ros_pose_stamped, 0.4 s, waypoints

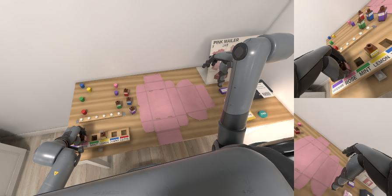R 436 -382 321, 0 0 -100, 100 0 0, 96, tips 17 -13 122, 29 106 123, 6 107 125, -18 107 121. L 370 279 56, 0 0 -100, -100 3 0, 23, tips 16 -27 123, 25 -66 124, 6 -66 125, -14 -43 56. Base. Camera 119 -15 712, 54 -12 -83, -21 -98 0
right_pose: {position: {x: 0.4359, y: -0.3817, z: 0.3207}, orientation: {x: -0.707, y: -0.707, z: 0.000, w: 0.000}}
right_gripper: {position: 0.0960}
right_thumb: {thumb_x: 0.0169, thumb_y: -0.0127, thumb_z: 0.1219}
right_index: {index_x: 0.0291, index_y: 0.1060, index_z: 0.1235}
right_middle: {middle_x: 0.0056, middle_y: 0.1070, middle_z: 0.1246}
right_ring: {ring_x: -0.0180, ring_y: 0.1068, ring_z: 0.1211}
left_pose: {position: {x: 0.3704, y: 0.2788, z: 0.0561}, orientation: {x: 0.695, y: -0.719, z: 0.003, w: 0.000}}
left_gripper: {position: 0.0230}
left_thumb: {thumb_x: 0.0164, thumb_y: -0.0267, thumb_z: 0.1234}
left_index: {index_x: 0.0253, index_y: -0.0663, index_z: 0.1245}
left_middle: {middle_x: 0.0056, middle_y: -0.0661, middle_z: 0.1245}
left_ring: {ring_x: -0.0135, ring_y: -0.0425, ring_z: 0.0564}
base: {forward: 0.0000, left: 0.0000, turn_left: 0.000}

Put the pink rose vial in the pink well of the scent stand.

left_pose: {position: {x: 0.3697, y: 0.2792, z: 0.0525}, orientation: {x: 0.696, y: -0.718, z: 0.003, w: 0.000}}
left_gripper: {position: 0.0085}
left_thumb: {thumb_x: 0.0195, thumb_y: -0.0427, thumb_z: 0.1194}
left_index: {index_x: 0.0243, index_y: -0.0587, index_z: 0.1226}
left_middle: {middle_x: 0.0056, middle_y: -0.0582, middle_z: 0.1216}
left_ring: {ring_x: -0.0134, ring_y: -0.0426, ring_z: 0.0563}
